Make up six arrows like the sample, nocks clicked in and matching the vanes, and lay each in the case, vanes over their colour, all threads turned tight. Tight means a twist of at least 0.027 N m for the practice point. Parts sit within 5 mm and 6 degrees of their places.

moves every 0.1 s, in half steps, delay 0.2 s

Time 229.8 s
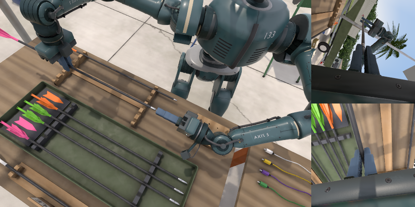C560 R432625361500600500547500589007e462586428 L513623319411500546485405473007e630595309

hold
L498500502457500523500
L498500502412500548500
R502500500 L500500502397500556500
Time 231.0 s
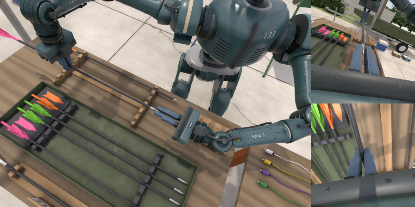C560 R432625361500600500547500588007e462586428 L512623319412500547547494588007e634611309

L500500502397500556500
L500500502397500554500
L498500500397500556500
L498500500399500556500
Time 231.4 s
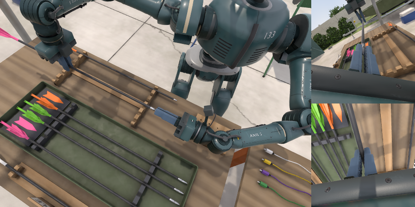C560 R432625361500600500547500588007e462586428 L512623319412500547531575559007e634619311

L498500502399500554500
L498500502397500554500
L498500500399500556500
L498500500397500556500
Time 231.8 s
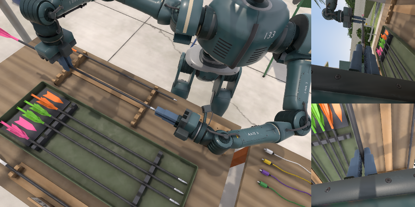C560 R432625361500600500547500588007e462586428 L512623319411500547493599485007e633626314

L498500502397500556500
L498500502397500556500e492522513
L498500502397500556500
L500498500397500556500
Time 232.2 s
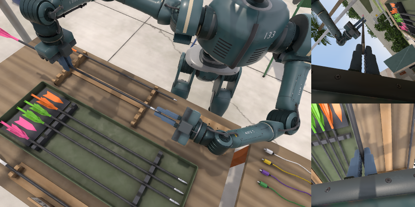C560 R432625361500600500547500588007e462586428 L512623319411500547459548423007e631633318

L498498500397500556500
L498500500399500554500
L498500502397500556500
L500500502397500556500
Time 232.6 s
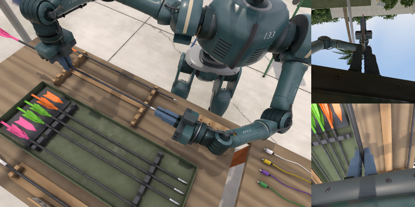C560 R432625361500600500547500588007e462586428 L512622319412500547457462418007e629638321

L498500502397500554500
L498500500397500554500
L498500500407500551510
L500500502440500533508
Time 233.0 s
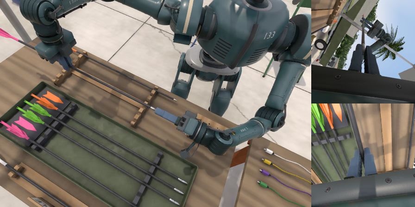C560 R432625361500600500547500588007e462586428 L512623319411500546487404475007e626642325

L500500500
hold
hold
hold
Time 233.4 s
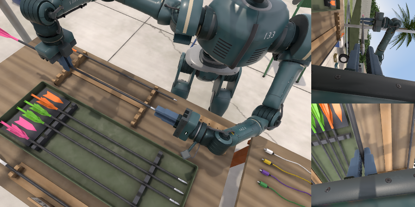C560 R432625361500600500546500589007e462586428 L512623319411500546506401511015e625644327

L500500502543500475500
L500500500588500452500
L500500498603500446500
L502502500603500446500
L502498500603500446500
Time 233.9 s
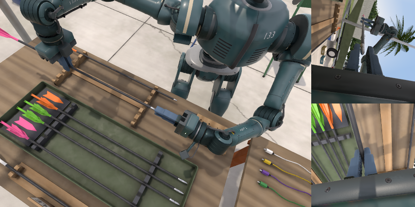C560 R432625361500600500547500589007e462586428 L512622319411500546489403479015e626642326

L500498500603500444500
L500500500605500444500
L500502500603500446500e513476482
L500500500603500446500
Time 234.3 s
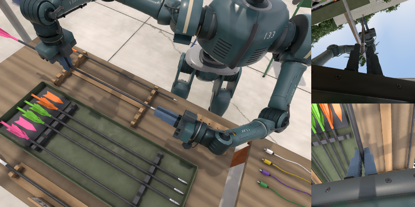C560 R432625361500600500547500589007e462586428 L512622319411500546458458420015e628639322

L500500500603500444500
L500500500605500444500
L502500498605500446500
L502500500603500446500
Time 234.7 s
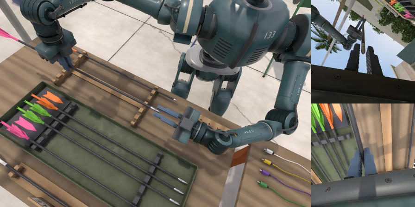C560 R432625361500600500547500589007e462586428 L512623319411500546459545421015e631633318

L500500500601502444500
L500500500603500444500
L500500500603500446500
L500500500603500446500
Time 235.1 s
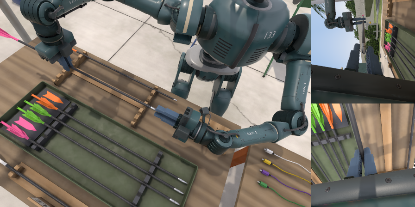C560 R432625361500600500547500589007e462586428 L512623319412500547491598482015e633627315

L500500500603500444500
L500500500603500444500
L500500500601500446500
L502500500603502446500
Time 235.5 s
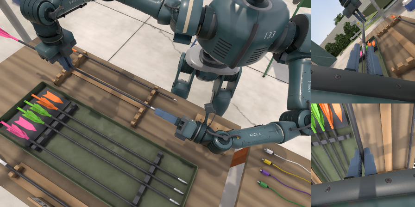C560 R432625361500600500547500589007e462586428 L512623319411500546530577557015e634620312

L502500500603502446500
L500500500601500444500
L500500500601500444500
L500498500603500444500
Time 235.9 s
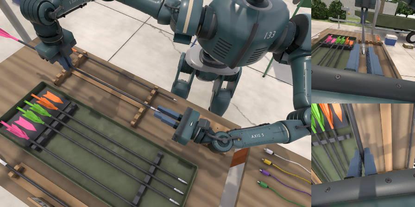C560 R432625361500600500547500589007e462586428 L513623319412500547547498588015e634613310

L500498500603500446500
L500500502603500446500
L500500502603500446500
L500500500603500446500
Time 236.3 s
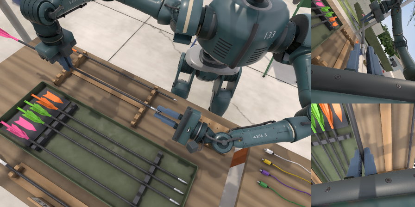C560 R432625361500600500547500589007e462586428 L513622319411500546528421554015e633605309

L500500500595502449485
L500500500560502469500
L500500500519500489500
L500500500
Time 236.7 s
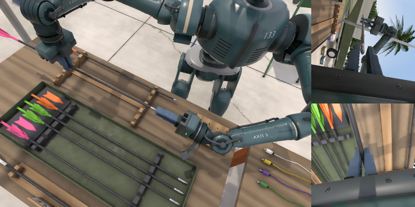C560 R432625361500600500547500589007e462586428 L513623319412500547490402481011e631597309

hold
hold
L500500500457500525500
L500500500412500548500e508522499
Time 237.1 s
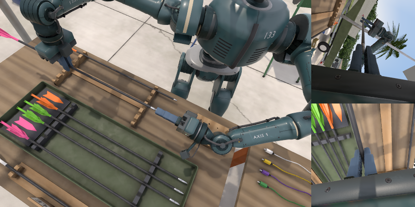C560 R432625361500600500547500588007e462586428 L513623319412500547485405472007e630597309

L500500500399500554500
L500500500397500554500
L500500500397500556500
L500500500397500556500
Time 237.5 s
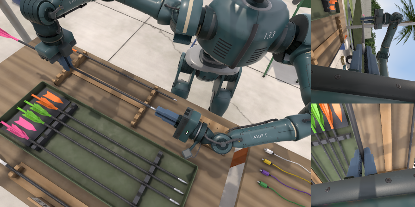C560 R432625361500600500547500588007e462586428 L513623319412500547518408534007e632601308

L500500500397500556500
L500500500397500556500
L500500500399500556500
L500500500399500556500
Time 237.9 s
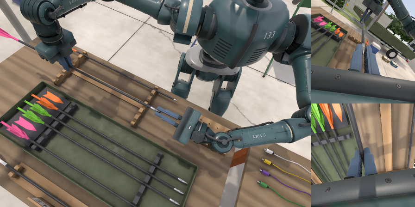C560 R432625361500600500547500588007e462586428 L513623319412500547545473585007e633609309

L500500500399500556500
L500500500397500556500
L500500500397500556500
L500500502397500556500
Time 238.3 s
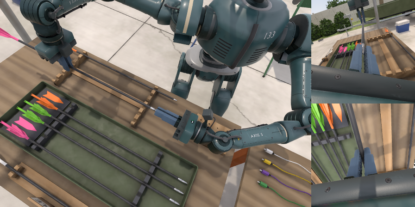C560 R432625361500600500547500588007e462586428 L513623319412500547538558572007e634617311

L498500502397500556500
L498500500397500556500
L500500500397500556500
L500500502399500554500
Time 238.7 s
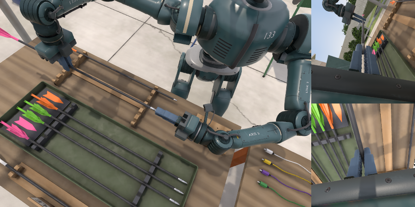C560 R432625361500600500547500588007e462586428 L512623319412500547503600505007e634625313

L500500502397500556500
L498500500399500556500
L498500500399500554500
L500498500397500554500
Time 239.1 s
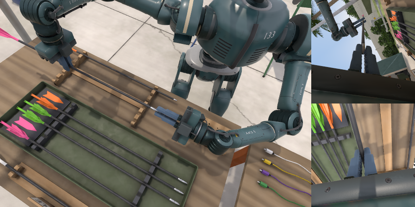C560 R432625361500600500547500588007e462586428 L512623319411500546465566434007e632632317

L500500500397500556500
L498500500397500556500
L498500500397500554500
L500500502397500554500
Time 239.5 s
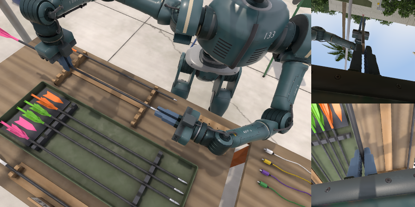C560 R432625361500600500547500588007e462586428 L512623319411500546454484413007e629637321

L500500502397500556500
L498500500397500556500
L498500500397500554500
L498500500405500551510
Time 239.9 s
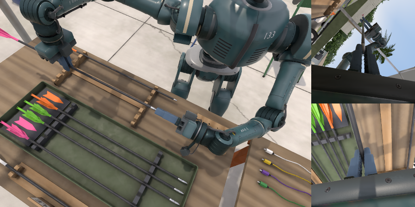C560 R432625361500600500547500589007e462586428 L512623319411500547478412457007e627642325

L500500500442500531508
L500500500479500511500
hold
hold
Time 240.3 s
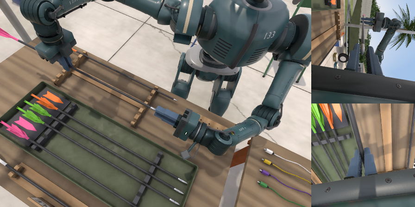C560 R432625361500600500547500589007e462586428 L512623319412500547506401511015e624644327

hold
L500500500545500475500
L500500500588500452500e514486484
L500500500601500446500
L500500500603500446500
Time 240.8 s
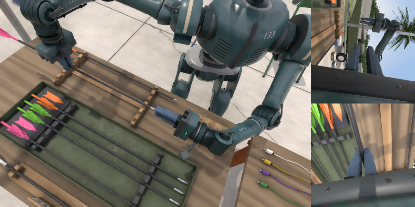C560 R432625361500600500547500589007e462586428 L512623319412500547499400497015e625643327

L500500500603500444500
L502500500603500444500
L502500500603500446500
L500500502603500446500
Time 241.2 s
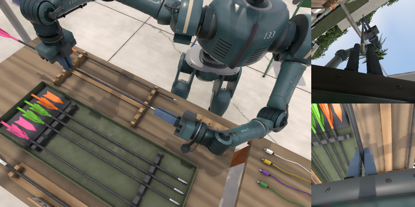C560 R432625361500600500547500589007e462586428 L512623319412500547463439430015e628640323

L500500500603500444500
L500500500603500444500
L500500498603500446500
L500500498603500446500
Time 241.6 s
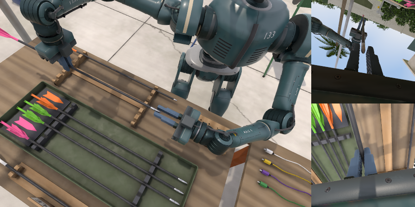C560 R432625361500600500547500589007e462586428 L512623319411500547455524414015e630636320

L500500500603500444500
L500500500603500444500e509464480
L500500502601500446500
L500500500603500446500
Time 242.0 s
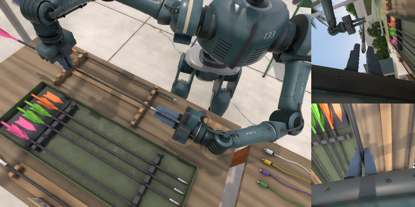C560 R432625361500600500547500589007e462586428 L512623319411500546481591464015e632630316

L500500500603500444500
L500500500603502444500
L500500500603500446500
L500500500603500444500
